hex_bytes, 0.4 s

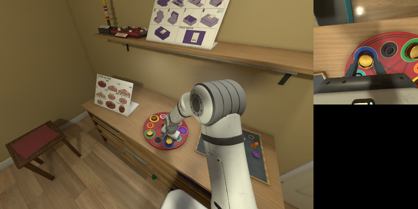R 87 694 420, 0 100 1, -84 -1 55, 46. Base. Camera 743, 0 65 76, 100 0 0

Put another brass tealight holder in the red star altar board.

802800834800800800AC5800800800
